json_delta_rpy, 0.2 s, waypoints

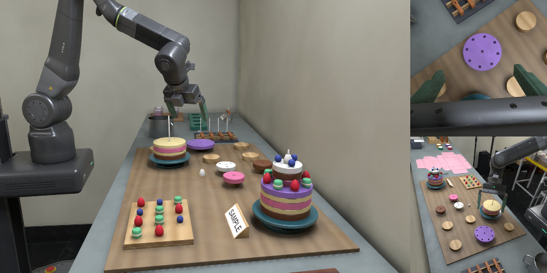R 537 -75 152, 29 44 -85, 83 -55 0, 110. Base. Camera 423 -1140 357, 15 96 -25, 99 -16 0

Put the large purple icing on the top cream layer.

{"arm": {"position": {"x": 28.7, "y": 33.6, "z": -19.7}, "rotation": {"roll": 0.2, "pitch": -0.2, "yaw": -0.1}}, "base": {"forward": 0.0, "left": 0.2, "turn_left": 0.0}}
